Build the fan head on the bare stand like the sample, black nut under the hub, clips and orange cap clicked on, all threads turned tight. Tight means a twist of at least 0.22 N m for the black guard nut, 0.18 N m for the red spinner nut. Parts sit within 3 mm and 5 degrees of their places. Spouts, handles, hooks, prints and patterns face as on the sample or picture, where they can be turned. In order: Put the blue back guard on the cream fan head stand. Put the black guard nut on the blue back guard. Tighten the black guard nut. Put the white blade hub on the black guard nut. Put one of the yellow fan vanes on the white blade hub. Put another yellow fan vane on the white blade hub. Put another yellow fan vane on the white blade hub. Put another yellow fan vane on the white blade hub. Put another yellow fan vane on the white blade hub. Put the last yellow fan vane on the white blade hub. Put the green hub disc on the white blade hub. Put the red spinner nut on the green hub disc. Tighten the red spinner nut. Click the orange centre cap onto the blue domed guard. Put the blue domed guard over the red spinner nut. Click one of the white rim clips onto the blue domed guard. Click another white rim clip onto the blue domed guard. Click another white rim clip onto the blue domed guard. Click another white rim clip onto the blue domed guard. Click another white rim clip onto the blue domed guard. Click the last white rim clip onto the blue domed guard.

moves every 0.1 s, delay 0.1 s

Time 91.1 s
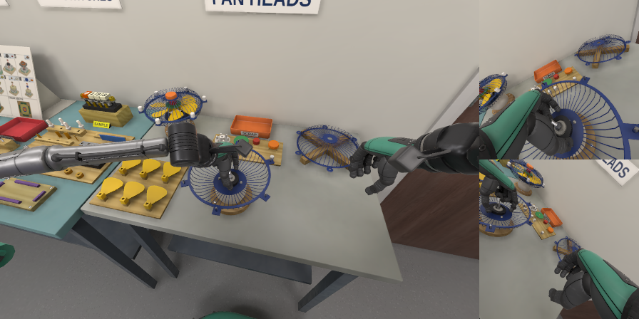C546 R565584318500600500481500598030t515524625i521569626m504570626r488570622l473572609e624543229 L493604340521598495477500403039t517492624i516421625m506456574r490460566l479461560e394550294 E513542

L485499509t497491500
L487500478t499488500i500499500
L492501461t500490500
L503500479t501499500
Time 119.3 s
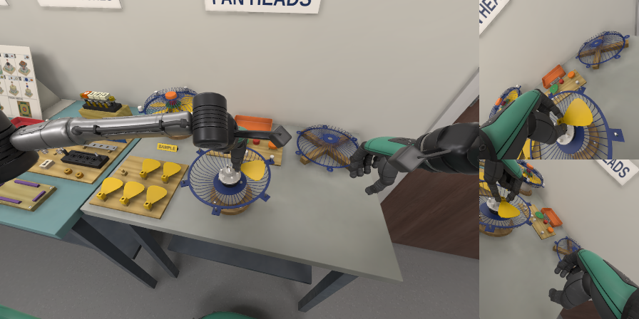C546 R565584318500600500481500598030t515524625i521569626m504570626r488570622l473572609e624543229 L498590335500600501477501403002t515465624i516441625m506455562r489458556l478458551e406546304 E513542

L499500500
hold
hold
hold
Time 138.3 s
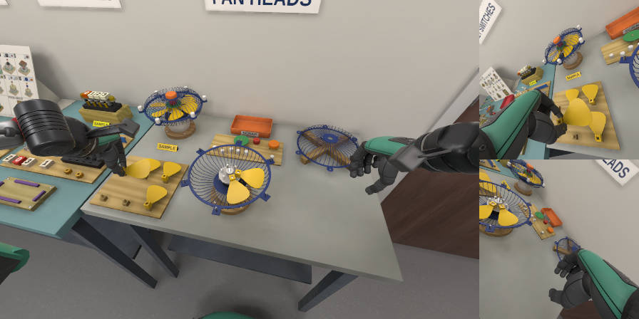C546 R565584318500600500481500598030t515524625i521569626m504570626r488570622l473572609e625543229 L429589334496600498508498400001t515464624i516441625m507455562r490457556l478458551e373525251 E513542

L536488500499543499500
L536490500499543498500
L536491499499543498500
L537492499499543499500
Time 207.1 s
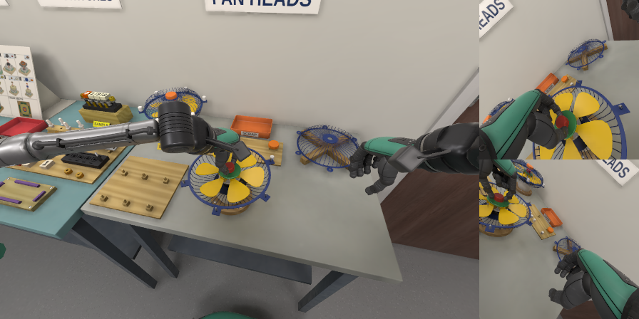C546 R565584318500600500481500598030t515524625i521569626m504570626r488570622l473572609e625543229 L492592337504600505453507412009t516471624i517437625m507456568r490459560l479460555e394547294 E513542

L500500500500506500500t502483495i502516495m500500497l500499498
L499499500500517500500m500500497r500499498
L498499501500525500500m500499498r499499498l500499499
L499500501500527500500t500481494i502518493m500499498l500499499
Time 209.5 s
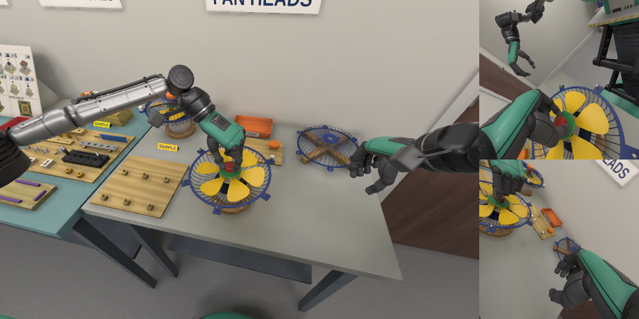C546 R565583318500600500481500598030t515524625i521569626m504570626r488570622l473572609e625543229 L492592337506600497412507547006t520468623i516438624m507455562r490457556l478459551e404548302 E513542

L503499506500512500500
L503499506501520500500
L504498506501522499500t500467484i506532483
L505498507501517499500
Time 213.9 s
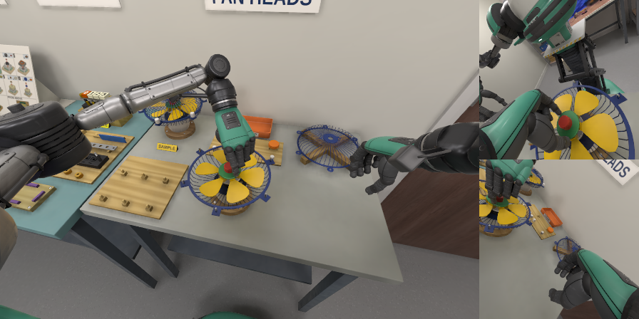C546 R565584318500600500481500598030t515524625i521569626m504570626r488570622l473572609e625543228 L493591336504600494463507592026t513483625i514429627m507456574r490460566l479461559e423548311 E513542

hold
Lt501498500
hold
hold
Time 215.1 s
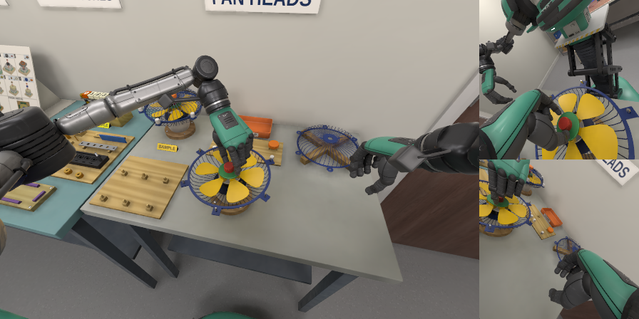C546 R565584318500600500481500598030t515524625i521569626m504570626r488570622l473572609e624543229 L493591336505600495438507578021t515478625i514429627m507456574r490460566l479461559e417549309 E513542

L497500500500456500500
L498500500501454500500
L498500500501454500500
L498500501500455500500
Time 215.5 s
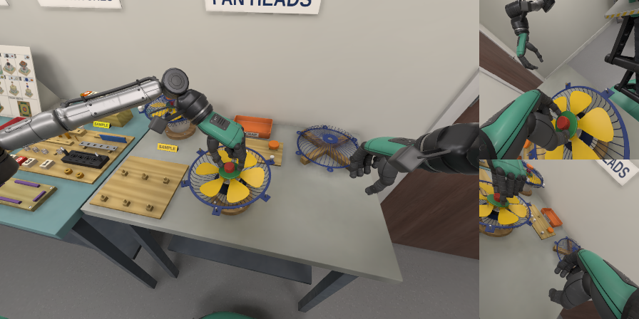C546 R565584318500600500481500598030t515524625i521569626m504570626r488570622l473572609e625543229 L492591337506600500401506515021t515478625i514429627m507456574r490460566l479461559e397547297 E513542

L499501501500455500500
L499501500500455500500
L499500499500456500500
L499500500500458500500
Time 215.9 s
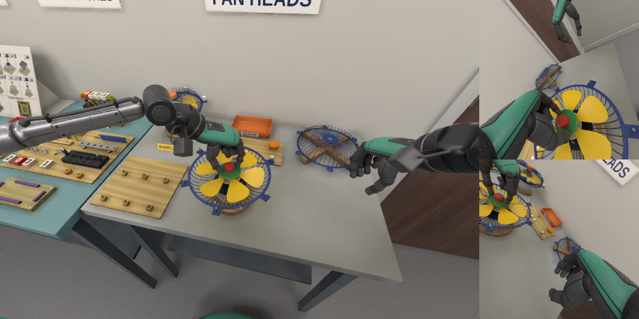C546 R565584318500600500481500598030t515524625i521569626m504570626r488570622l473572609e625543229 L491592337505600503410506458021t515478625i514429627m507456574r490460566l479461559e391544291 E513542

L499500502501459499500
L500500502501465499500
L500500501500473500500
L500500501500484501500
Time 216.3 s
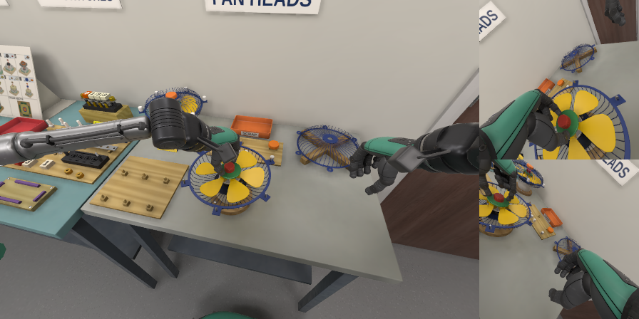C546 R565584318500600500481500598030t515524625i521569626m504570626r488570622l473572609e625543229 L491592338504600506449508415022t515479625i514429627m507456574r490460566l479461559e393547293 E513542

L500501501
Lt501498500
hold
Li500505500
Li501511500
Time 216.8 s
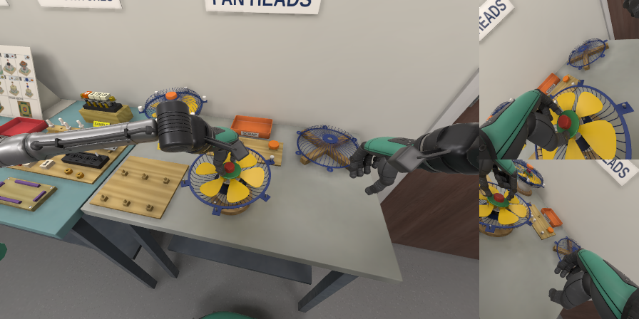C546 R565584318500600500481500598030t515524625i521569626m504570626r488570622l473572609e625543229 L491592338503600507453507412022t515479625i514429627m507456574r490460566l479461559e394547294 E513542

Lt501499500i501511500
Lt500499500i501511500
Lt500496499i500507499
Lt501490498i502512496m500500499r500500499
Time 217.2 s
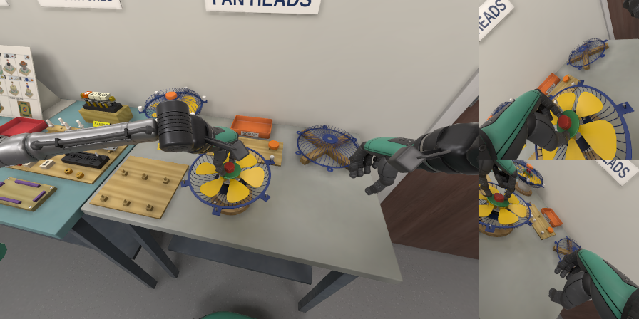C546 R565584318500600500481500598030t515524625i521569626m504570626r488570622l473572609e625543229 L491592338503600507453507412018t515480625i515438628m507456574r490460566l479461559e394547294 E513542

Lm500500498r500500498l500500499
Lt501492499i502512495m500500497r500500497l500500498
hold
Lt501491498i503514495m500500498r500499498l500500498
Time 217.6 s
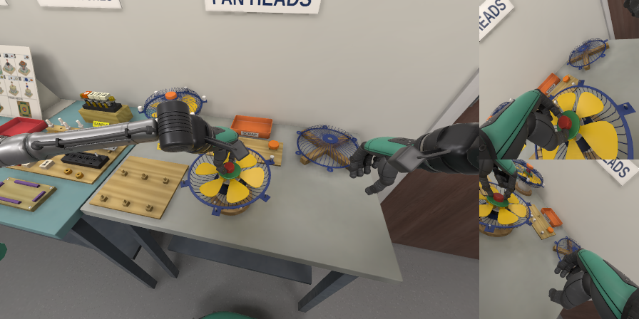C546 R565584318500600500481500598030t515524625i521569626m504570626r488570622l473572609e625543229 L491592338503600507453507412012t515475624i515440627m507456572r490460564l479461558e394547294 E513542

Lt501491498i503515495m500500498r500499498
Lt501490498i503517494
Lt500489497i502518493
Lt501487497m500500499r500500499l500499499
L500500497500508500500t501486497i503519493
L501500496499520500500t502485496i504520492m500500499
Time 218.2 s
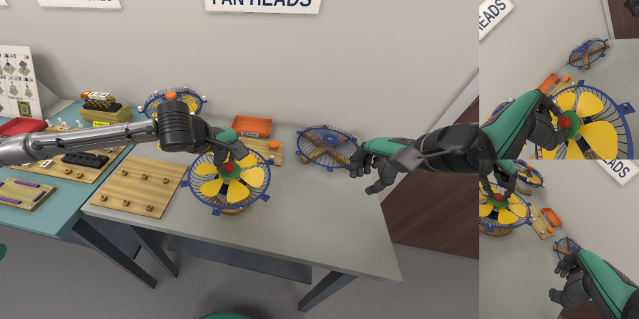C546 R565584318500600500481500598030t515524625i521569626m504570626r488570622l473572609e624543229 L491592338503600507452507413011t515474624i515440626m507456569r490459561l478460556e394547294 E513542

L501500496499527500500t501485496i504522491m500500499r500500499
L501500496499528499500t500485496i504524490m500500498l501500499
L502500496499529499500t498484495i504526489
L502500495499529499500i504527488r500499499
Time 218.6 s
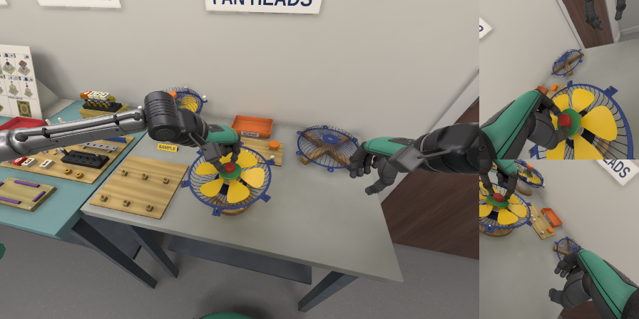C546 R565584318500600499481501598030t515524625i521569626m504570626r488570622l473572609e625543228 L491592338505600505424506436008t517471623i518439627m507456568r490459561l479460555e391545290 E513542

L503500493499530500500t501486496i502528488
L503499492500529500500t503487496i503528487m500500499l500500499
L503499491499524499500t504488496r499500499
L502499491499517499500t503484494
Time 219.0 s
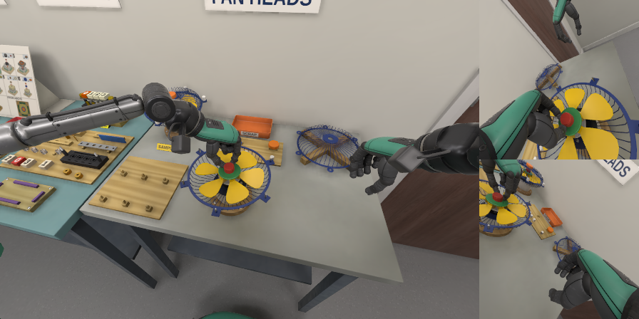C546 R565584318500600499481501598030t515524625i521569626m504570626r488570622l473572609e624543228 L491592339506600504405506471002t514466622i516443626m507456567r490458560l479460554e391545290 E513542

L502499490499512500500t503484494i505526487
L502499489499511500500t504485495i505526487m500500499r500500499l500499499
L501499488499511500500t504486495i505527486
L501498488498511500500t505484494i506531485r500499499
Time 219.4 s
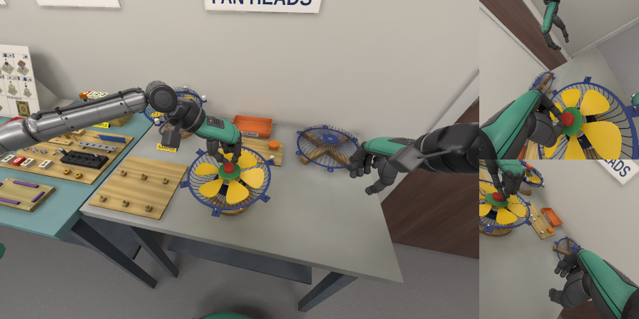C546 R565584318500600499481501598030t515524625i521569626m504570626r488570622l473572609e624543228 L491592340507600503401507487000t512458619i516446625m507456566r490458559l478459553e393546292 E513542

L500498488498516500500t506485494i507532484m500500499
L499499487499524500500t506485494i507533483r500499499
L498499487499529501500t505487494i507534481
L498499487498530501500t505485493i507535480m500500499r500500499l500500499e517503514
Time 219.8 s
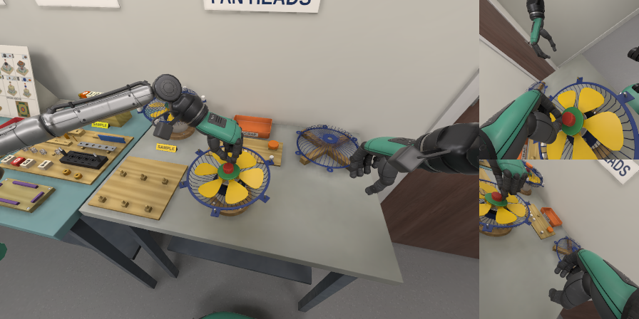C546 R565584318500600499481501598030t515524625i521569626m504570626r488570622l473572609e624543227 L492592340507600501401507513000t513452618i517449625m507456565r490457558l478459553e396548295 E513542

L497500487498530501500t506483492i507535479e518502514
L496500486498530501500t507482490i508535478r500500499e520503514
L494500487498530501500t508481490i508535478m500499499e521503513
L492500487499529501500t509481489i508535477e521502512
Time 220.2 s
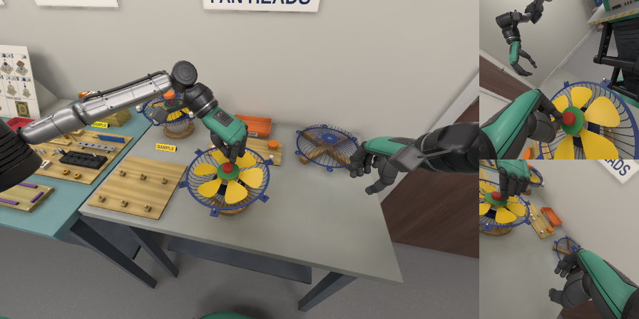C546 R565584317500600499481501598030t515524625i521569626m504570626r488570622l473572609e623543227 L493592339506600498415506553000t509450618i518455624m507456564r490458557l478459552e405549302 E513542

L496497495501496500500t510481490r500499499e497500498
L495497496500485500500t510481490i507530479l500499499e487499493
Li505521484
Lt509485492
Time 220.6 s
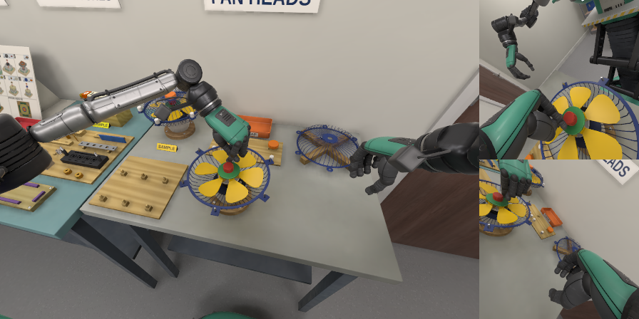C546 R565584318500600499481501598030t515524625i521569626m504570626r488570622l473572609e624543228 L494591341507600499416506554000t509445615i519464619m507454563r490457556l478458551e408549304 E513542

Lt509486493i506520483
L499498498500500500500t508488496i505518486m500500498r500500499
L498498498t507495500i504510491r500499498l500499498
Lt505502503i501498500m500499497
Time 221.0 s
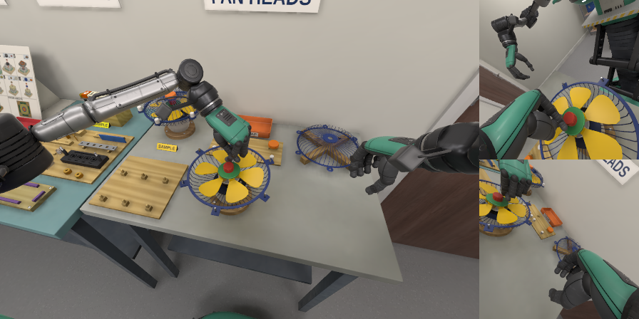C546 R565584318500600500481500598030t515524625i521569626m504570626r488570622l473572609e624543229 L495591341507600499416506555000t509446617i520468616m507454562r490456555l478457550e409549305 E513542

Lt505510505i500490505r499499498
Lt504516507i499484507m500500498
Li500485506m500502502r500501502l501501502
Lm500502505r500502504l501502504
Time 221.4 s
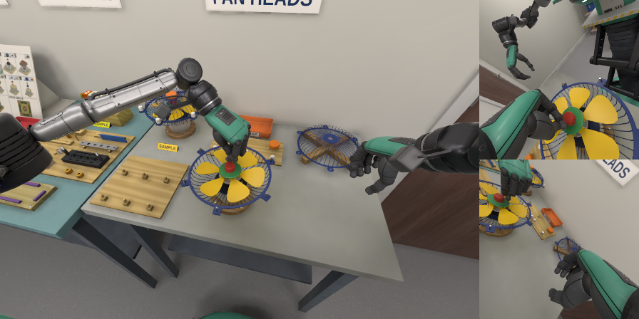C546 R565584318500600500481500598030t515524625i521569626m504570626r488570622l473572609e625543229 L494591341507600499416506554000t509453621i520465616m507453560r490456554l477457549e409549305 E513542

Lt504509503i501487506m500502506r500502505
L500499499t503508503l501501503
Lm500501503r500500502l501501502
Li502489506r500500501
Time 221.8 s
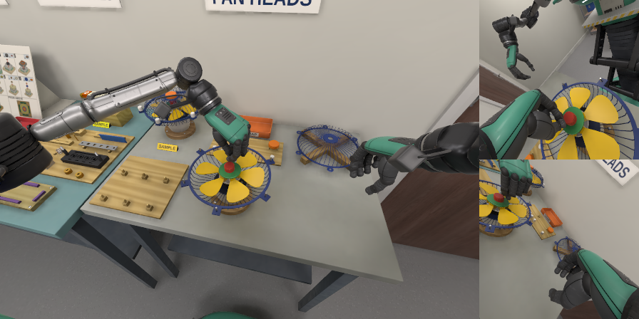C546 R565584318500600500481500598030t515524625i521569626m504570626r488570622l473572609e625543229 L494590341507600499416506554000t508456623i520462616m507456566r490458559l478459553e409549305 E513542

L501501499
Li503491505
L499502497t503510503i503488505m500500502r500501502l500500502
L498502495499500500500t502517504i502476508m500500504r500502503
Lt502522503i501467507m500500506r500501505
Li500465507r500500504l500500502
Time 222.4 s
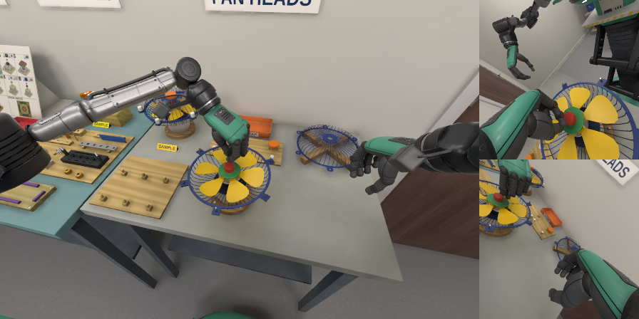C546 R565584318500600500481500598030t515524625i521569626m504570626r488570622l473572609e624543229 L494590340507600499416506554000t508464625i520460616m507457570r490459562l478460556e408549304 E513542

L501504496t501508500i497464507r500500502
Lt502502499i495469505r500500501l500500502
Li494475505r500500501
Lt502500499i498502501
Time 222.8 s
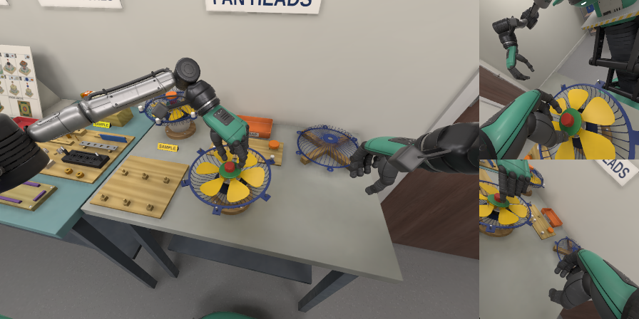C546 R565584318500600500481500598030t515524625i521569626m504570626r488570622l473572609e625543229 L493591340507600498416507554026t511479626i517418624m507457574r490460565l478460558e408550304 E513542

Lt502500499i500511500
Li501511500l501501501
Li500506500
Lt501500500
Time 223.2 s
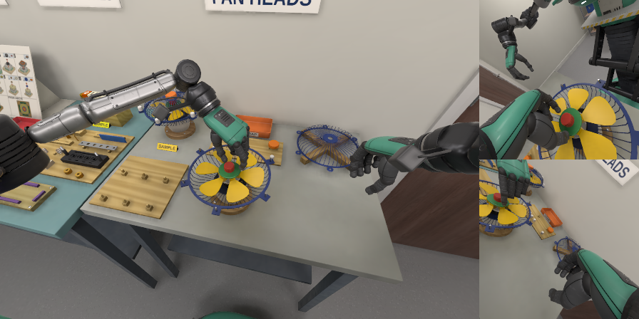C546 R565584318500600500481500598030t515524625i521569626m504570626r488570622l473572609e625543229 L494591339507600498416507554022t513479625i516426625m507457574r490460566l478460559e408550304 E513542

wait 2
Lt501499500i499500501
hold
L500499500
Li500501500
L500499500
L500499500500499500500
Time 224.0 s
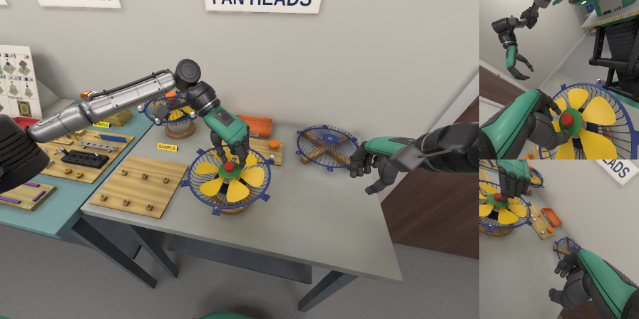C546 R565584318500600500481500598030t515524625i521569626m504570626r488570622l473572609e625543229 L494591340507600498416507554020t515478625i515428626m507457574r490460566l479461559e408549304 E513542

L499499499500493500500
L499499498500484501500
L498500497500472501500
L497500496500462500500
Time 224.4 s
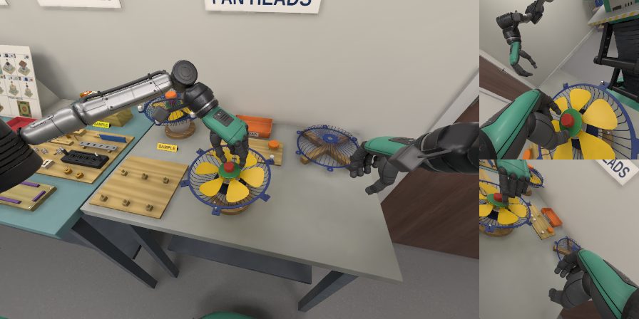C546 R565584318500600500481500598030t515524625i521569626m504570626r488570622l473572609e624543229 L493591339506600499408506539020t515478625i515428626m507457574r490460566l479461559e402549300 E513542

L496500495500456500500
L496500495499454500500
L497500496499455500500
L498500496500457500500
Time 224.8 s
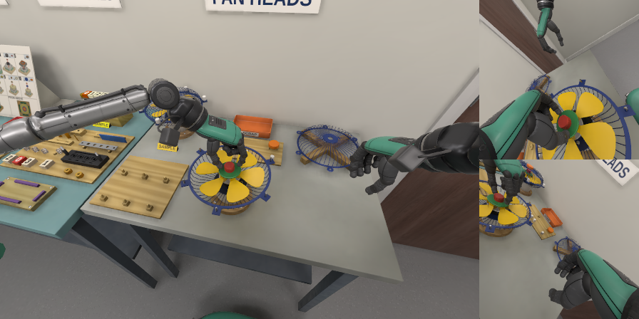C546 R565584318500600500481500598030t515524625i521569626m504570626r488570622l473572609e625543229 L492591338505600502402506483020t515478625i515428626m507457574r490460566l479461559e393546293 E513542

L499500496500457500500
L498500496500457500500
L498499498500463499500
L498499499500472499500
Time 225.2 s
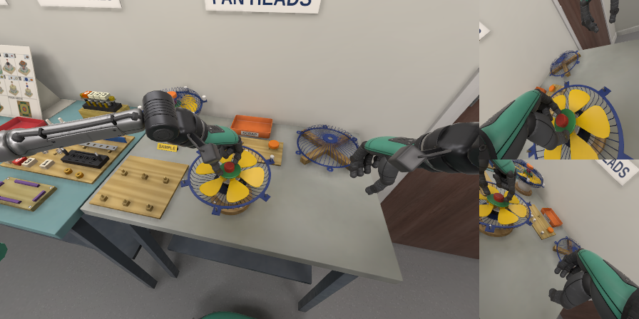C546 R565584318500600500481500598030t515524625i521569626m504570626r488570622l473572609e625543229 L491591336504600504431506428020t515478625i515428626m507457574r490460566l479461559e390546291 E513542

L498500500500484500500
L499500500500494501500
Li500502499
L500500499
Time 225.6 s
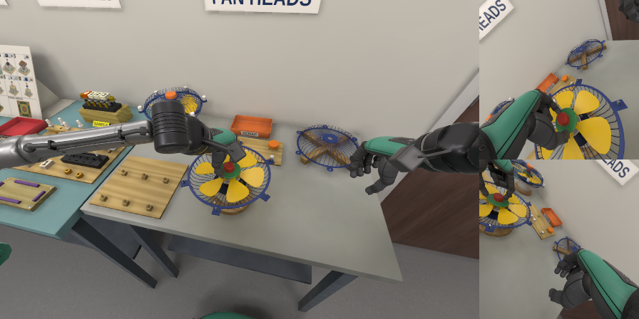C546 R565584318500600500481500598030t515524625i521569626m504570626r488570622l473572609e624543229 L490591336503600506453506412021t515478625i515427626m507457574r490460566l479461559e393548293 E513542

hold
Li500503500
hold
L500500499
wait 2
Lt500494500i500502500
Lt500493500i500501500
Lt500493500
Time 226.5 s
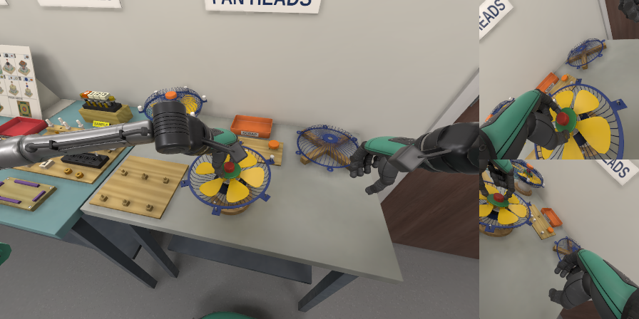C546 R565584318500600500481500598030t515524625i521569626m504570626r488570622l473572609e625543229 L490591335503600505453506412020t515476625i515427626m507457574r490460566l479461559e393548293 E513542

Lt500494500
Lt500494500
Lt500494500
Lt500494500
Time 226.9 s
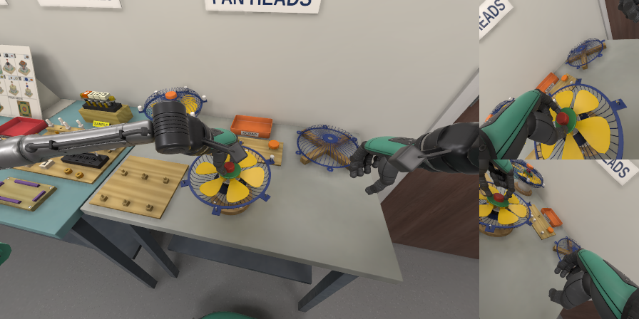C546 R565584318500600500481500598030t515524625i521569626m504570626r488570622l473572609e625543229 L490591335503600505453506412010t515467625i515427626m507457574r490460566l479461559e393548293 E513542

Lt500494500
Lt501490496i502512498r500500499
Lt503476489i504527492m500500497r500500497l500500498
L500500500t505464480i506539484
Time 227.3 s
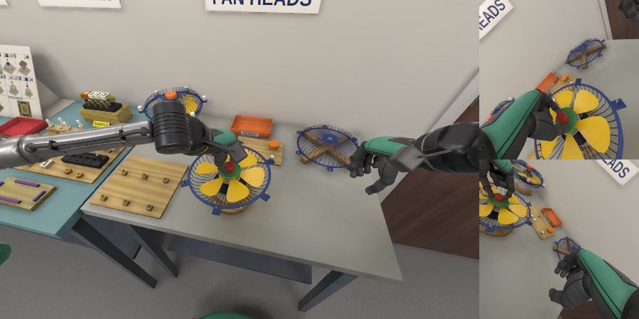C546 R565584318500600500481500598030t515524625i521569626m504570626r488570622l473572609e625543229 L490591335503600505453506412006t515463625i515427626m507457574r490460566l479461559e393548293 E513542

Lt505463480i506539483m500500497r500500497l501500497
Lm500500497r500500497
Lm500500497r500500497l501499498
Lm500500497r500500497l500499498
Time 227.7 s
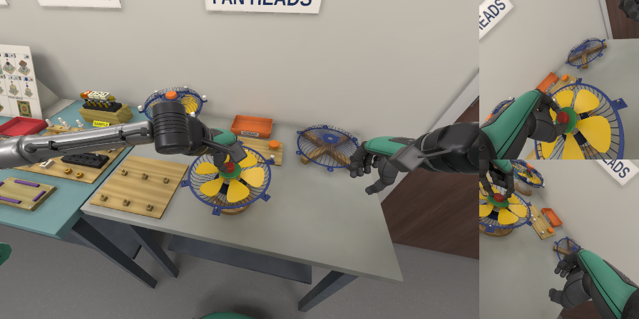C546 R565584318500600500481500598030t515524625i521569626m504570626r488570622l473572609e625543229 L490591335503600506453506412004t515462624i515429625m507456569r490460562l479461556e393548293 E513542

Lm500500497r500500497l500500498
Lm500500497l500500498
L502500500500504500500m500500497r500499497l500499498
L503500502500514500500
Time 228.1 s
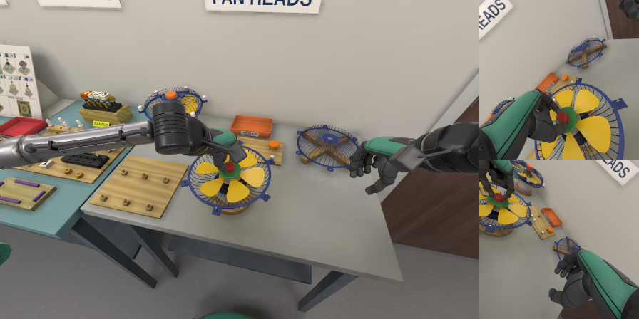C546 R565584318500600500481500598030t515524625i521569626m504570626r488570622l473572609e625543229 L490591335503600506452506412004t515462624i515429625m507456566r490460559l479460553e393548293 E513542

L505500504500524499500m500499498l500499498
L505500504500528499500
L504500503500529499500r500499499
L505500502500529499500
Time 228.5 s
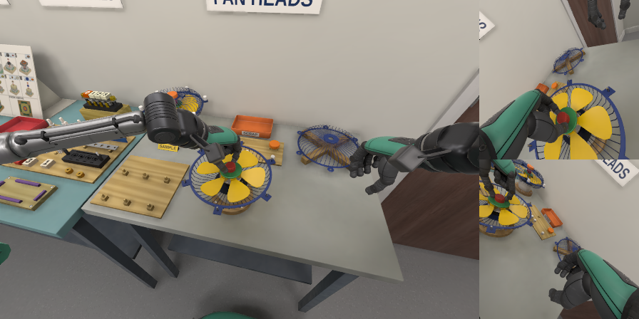C546 R565583318500600500481500598030t515524625i521569626m504570626r488570622l473572609e625543229 L491592337504600504426506433005t520464625i514431625m507455563r490459557l478459551e391546291 E513542

L506500500500529499500
L506500499501529499500t495462479i506534485r499498499
L505500499501529499500
L505499499500529499500
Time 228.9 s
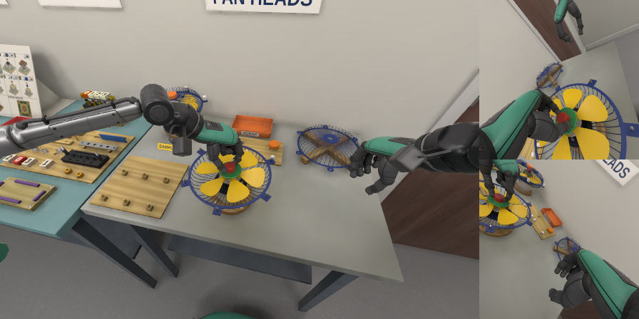C546 R565584318500600500481500598030t515524625i521569626m504570626r488570622l473572609e625543229 L491591337506600503406506468005t524464625i515432625m507455563r490457556l478459551e391546290 E513542

L504499501500529499500
L504499502500529499500t492463479i506535484
L503499503500529499500
L502498506501528499500t492464480i504530486
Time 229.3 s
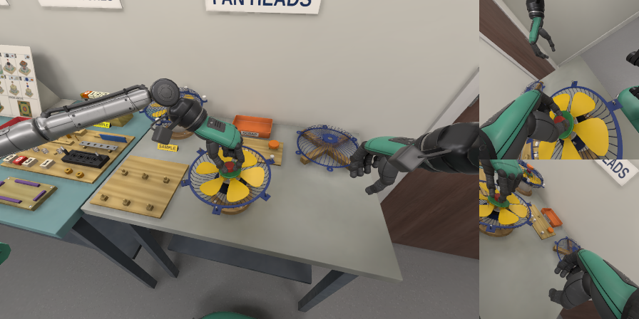C546 R565583318500600500481500598030t515524625i521569626m504570626r488570622l473572609e625543229 L492592336506600499401506510000t524455621i517439623m507455563r490457556l478459551e395548295 E513542

L500498509501528499500t496480488i504525487
L500498509501528499500e522500517
L500498508501527499500t495481489i504526487
L499497507501527500500t495481489
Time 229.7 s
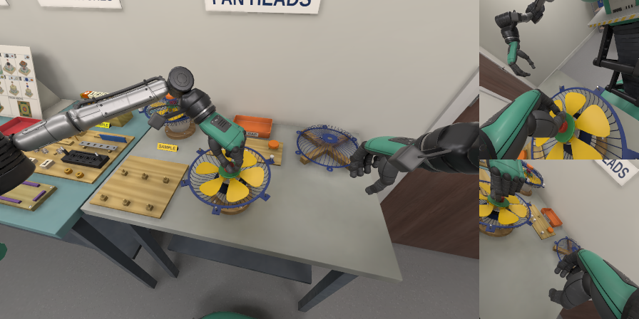C546 R565584318500600500481500598030t515524625i521569626m504570626r488570622l473572609e625543229 L492592336506600497414507550000t526444617i517442622m507455563r490457556l478459551e403551301 E513542

L499497506501524500500
L499498505500514500500i505528486
L498499505t489516508i498491503m499501511r500503511l501502509
Lt490508504i500503500m499501510r500503510l501502508
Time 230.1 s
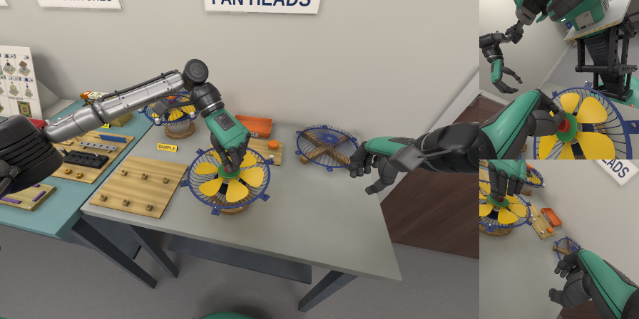C546 R565584318500600500481500598030t515524625i521569626m504570626r488570622l473572609e624543229 L492592336506600495431507572000t526441617i516442623m507456563r490457556l478459551e411551306 E513542

Lt493495497i503518493m500500505r500501505l501501504
Lt496482487i507534482m500500497r500500497l500500498
Lm500500497r500500497l501500497
L498500503t496484489i506530484l500500499
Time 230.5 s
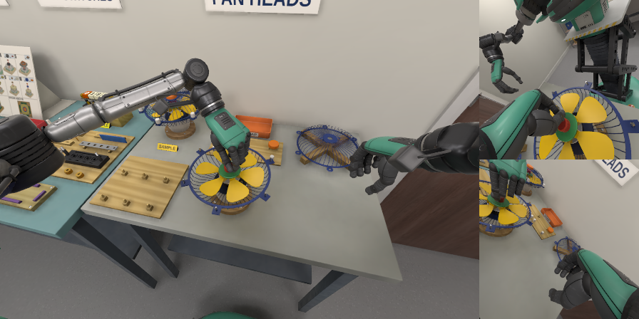C546 R565584318500600500481500598030t515524625i521569626m504570626r488570622l473572609e624543229 L492591337506600495431507572000t525441617i516441624m506457570r490460562l479461556e412551307 E513542

L499500500500500500500t493499498i504518492m500500501r500500501l501500501
L499500499t490523506i500499500m500500502r500500502l500500502
L499500499t489536507i498487502m500500505l500501503
L499500501500500500500m500501503r500500502l500500502
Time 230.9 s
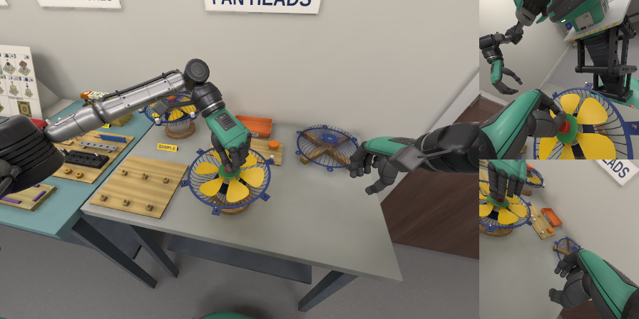C546 R565584318500600500481500598030t515524625i521569626m504570626r488570622l473572609e624543229 L493591335506600495431508572000t524448617i516439624m506457572r490460563l479461558e412551306 E513542

L498500504t489535508m500500502r500500502l500500502
Lt488538507m500499501r500500502
L496502508t487541506m500499501
L496504508500497500500t487543505
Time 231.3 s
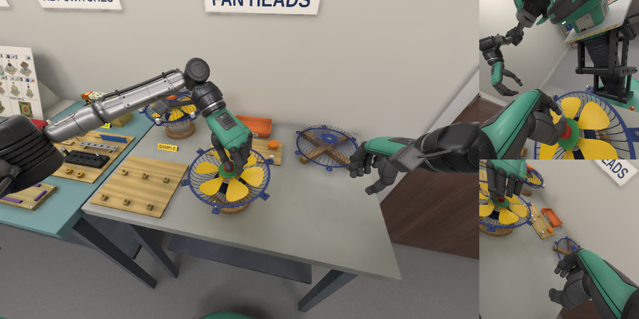C545 R565584318500600500481500598030t515524625i521569626m504570626r488570622l473572609e624543230 L493590335506600495431508572000t521457618i515429625m506457574r490460566l478461559e412551307 E513542

L496505508500490500500t486546504
L495506508500481501500t486546504
L495509507500471501500t487542502
L494512506500463501500t491535500e467496478
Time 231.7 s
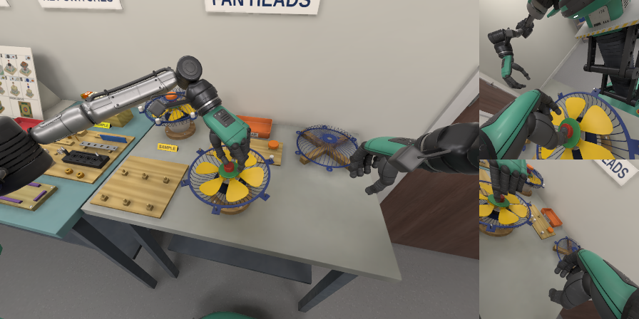C545 R565584318500600500481500598030t515524625i521569626m504570626r488570622l473572609e624543230 L493588336507600497415507552022t512479623i515429625m506456574r490460566l478461560e405550303 E513542

L494513505499458500500t496522500e466493475
L497502502500456499500t506484501
L499499499501455500500t508476502
L500498498500455500500t506480501
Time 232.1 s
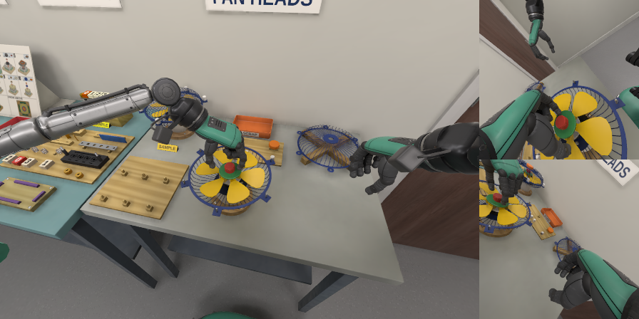C546 R565584318500600499481501598030t515524625i521569626m504570626r488570622l473572609e625543228 L492592336507600500400507498035t510493624i515429625m506456574r490460566l478461560e396548295 E513542

L500499499500456500500t503490500
L500500501500457500500
L500500502500459500500
L500499502500462500500
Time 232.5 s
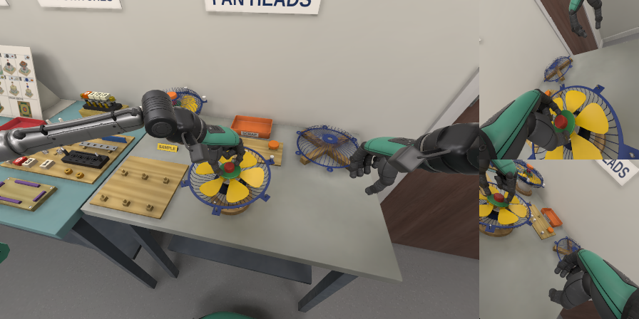C546 R565584318500600500481500598030t515524625i521569626m504570626r488570622l473572609e625543229 L492592336506600504422507438021t514479625i515429625m506456574r490460566l478461560e390546290 E513542

L500499501501469500500
L499500501501478500500
L499500500500489501500
L500500500
